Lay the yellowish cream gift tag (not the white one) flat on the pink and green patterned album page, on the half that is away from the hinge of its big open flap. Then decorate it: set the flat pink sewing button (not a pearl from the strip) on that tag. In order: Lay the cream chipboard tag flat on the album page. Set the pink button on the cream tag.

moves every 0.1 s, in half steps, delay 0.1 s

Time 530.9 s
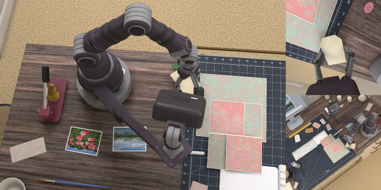C570 R515748349500600500417500445059e485663352

hold
hold
R508500498500492500500
R518498497500484500500
R530498496500472500500
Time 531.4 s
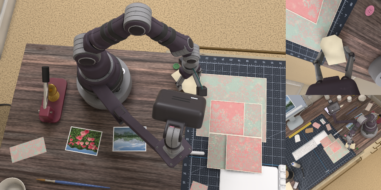C570 R515748349500600500418500443059e485664352

R540496496500464500500
R546496494500456500500
R550496493500452500500
R552496493500450500500
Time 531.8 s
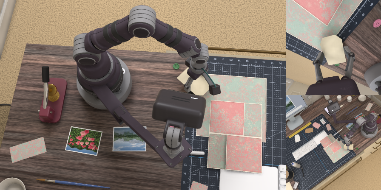C570 R522747348500600500431500428059e488667352

R552496495500450500500
R552498495499450498500
R552502493499452498500
R552508493499452498500
